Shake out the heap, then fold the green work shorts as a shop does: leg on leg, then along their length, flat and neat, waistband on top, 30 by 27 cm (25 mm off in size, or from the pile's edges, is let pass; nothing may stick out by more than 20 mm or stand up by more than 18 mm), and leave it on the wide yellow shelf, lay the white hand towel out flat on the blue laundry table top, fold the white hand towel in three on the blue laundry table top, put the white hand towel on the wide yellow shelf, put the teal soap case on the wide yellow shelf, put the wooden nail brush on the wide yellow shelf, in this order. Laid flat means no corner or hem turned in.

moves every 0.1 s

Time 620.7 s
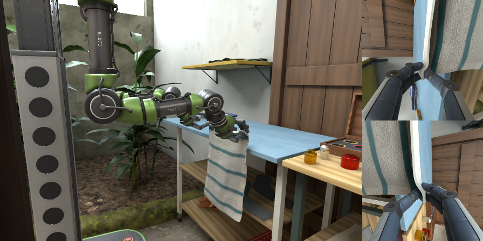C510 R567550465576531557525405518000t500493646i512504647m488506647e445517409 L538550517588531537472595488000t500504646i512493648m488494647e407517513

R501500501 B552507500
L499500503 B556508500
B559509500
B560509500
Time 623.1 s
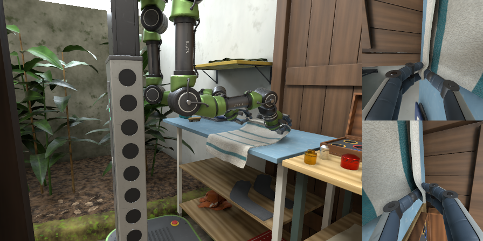C510 R624550498576531557525405519000t500493646i512504647m488506647e504517443 L595550550588531537472595488000t500504646i512493648m488494647e466517547

L499499500
L499499500
hold
hold
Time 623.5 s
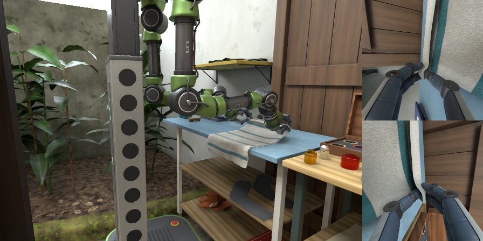C510 R625550498576531557525405519000t500493646i512504647m488506647e504517443 L595550549588531537472595488000t500504646i512493648m488494647e466517547

R503500502499500501500 L503501504499500501500
R507501505497500503500 L508502507498500504500
R515503510495500506500 L515503511497500507500
R521504514493501509500 L521504514496500510500
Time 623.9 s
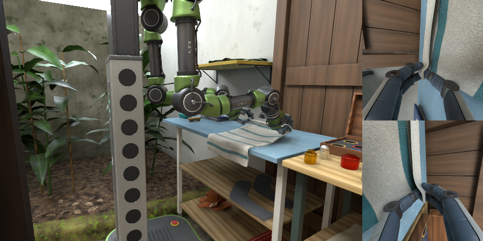C510 R628551500574537556529407522000t500493646i512504647m488506647e508517445 L598551551586536536467593486000t500504646i512493648m488494647e470517547

R525505516492501510500 L525506516495500512500
R526505517492501511500 L527506517495500513500
R526505517492500511500 L526506517494500513500
R526505516491500511500 L526505516494500513500
